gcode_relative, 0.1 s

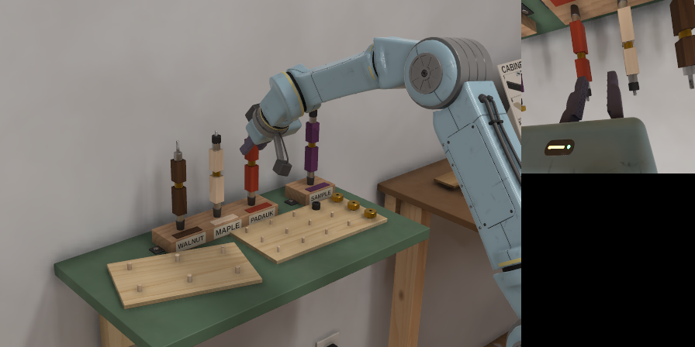R 766 -51 1065, 67 0 -74, 0 100 -1, 30. Base. Camera -317 831 1598, 70 -60 -39, -64 -77 1

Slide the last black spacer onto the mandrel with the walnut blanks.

G91 G1 X-2.0 Y-19.4 Z-12.1
